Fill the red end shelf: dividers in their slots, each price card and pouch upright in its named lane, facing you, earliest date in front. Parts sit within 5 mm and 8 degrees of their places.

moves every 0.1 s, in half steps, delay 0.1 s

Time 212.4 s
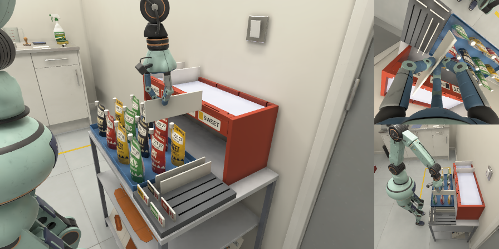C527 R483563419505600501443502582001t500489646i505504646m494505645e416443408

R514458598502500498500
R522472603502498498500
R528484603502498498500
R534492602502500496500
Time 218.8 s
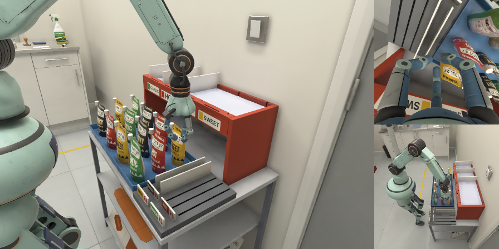C527 R496602422501600501442500582020t500481646i516509647m485509646e445467414

R488576437
R489566447
R490548461500502500500
R494536477
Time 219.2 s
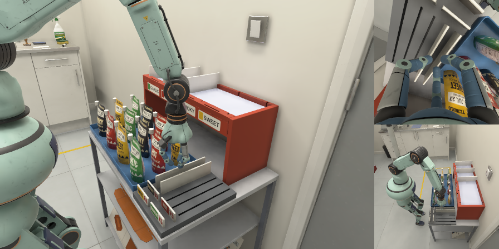C527 R494617409500600500443500582020t500481646i516509647m485509646e453476408

R497530492
R500520498
R500510500
hold
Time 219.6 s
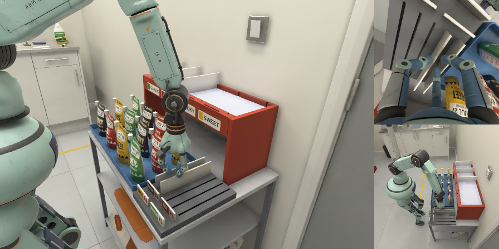C527 R493623407500600500443500582020t500481646i516509647m485509646e456481407

hold
R502512500
R504524500
R502530500
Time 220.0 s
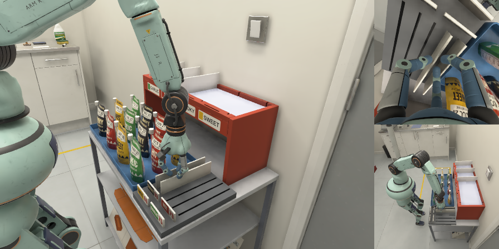C527 R493625407500600500443500582020t500481646i516509647m485509646e457482407

R500526500
R500516500
R500504500
hold
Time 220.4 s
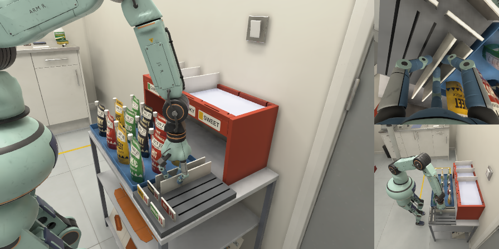C527 R494629407500600500443500582020t500481646i516509647m485509646e459486407

hold
Rt500504500i495497500m504498500
hold
Rt500505500i495497500m504498500
Rt500505500i495497499m504498500
Rt500504500i495497499m504498500
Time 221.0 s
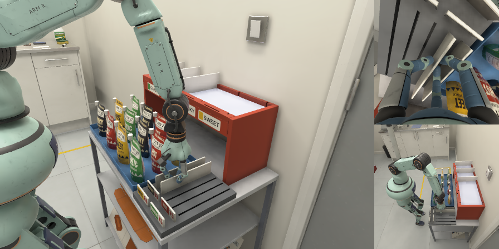C527 R494629407500600500443500582012t500485646i512507647m488507647e459486407

Ri497498500m504497500
Rt500499500i500500499m505497500
Rm505497500
Ri501500499m505496499
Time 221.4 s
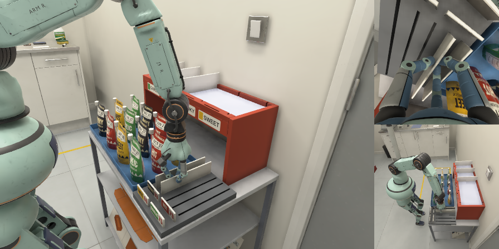C527 R494629407500600500443500582007t500487647i509506647m491506647e459486407

Rt500509496i490494495m509494494
Rt500516492i482489489m516490487
Rt500521488i476486483m522487481
R500496500
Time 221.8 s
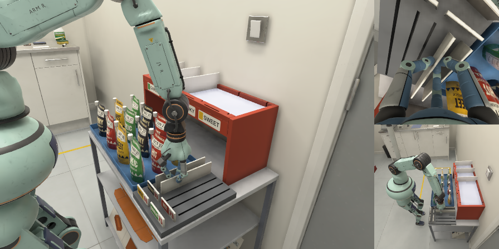C527 R494629407500600500443500582002t500488646i507504645m495504646e459486407

R500484500t500519489m521487483
R500466500
R498450500
R498436500
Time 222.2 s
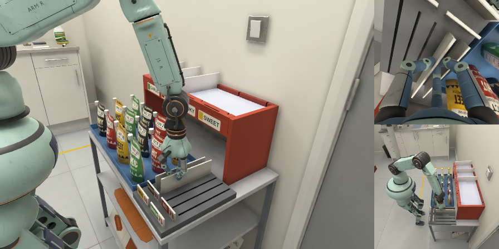C527 R494625407500600500443500582000t500488646i505504645m495504646e457483407

R498416498
R494402495500500498500
R493398493
R491396491
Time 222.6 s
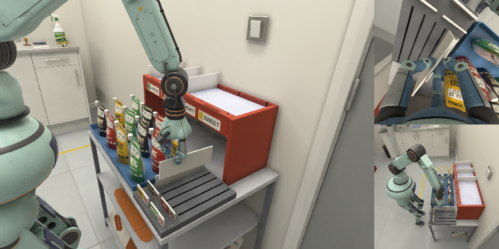C527 R493607407501600500443501582000t500488646i505504645m495504646e448469406

R489396491502498498500
R487396493
R488396495500500498500
R492396501500500498500
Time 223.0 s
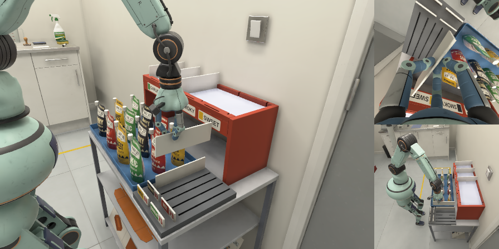C527 R491584405503600501442501582000t500488646i505504645m495504646e434454404

R502398518500500498500
R513408535500500498500
R531422555502500498500
R543438573502500498500
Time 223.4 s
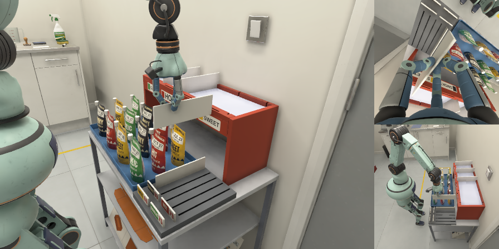C527 R491562408505600501443502582000t500488646i505504645m495504646e420445405

R550458579
R554468584502500498500
R556478586502500496500
R558484586
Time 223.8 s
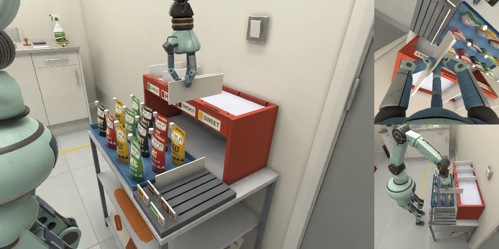C527 R501551426506600502443502582000t500488646i505504645m495504646e422447410

R562490588502498496500
R560496586
R560506586502500496500
R558516584
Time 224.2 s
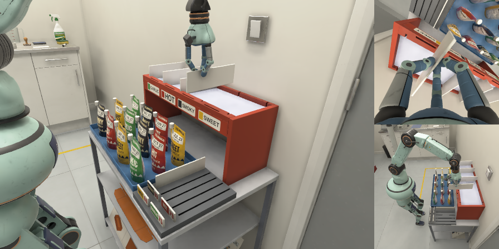C527 R514549445508600503442502582000t500488646i505504645m495504646e432455418

R549530571500500496500
R539542556
R525546533502500496500
R509538511
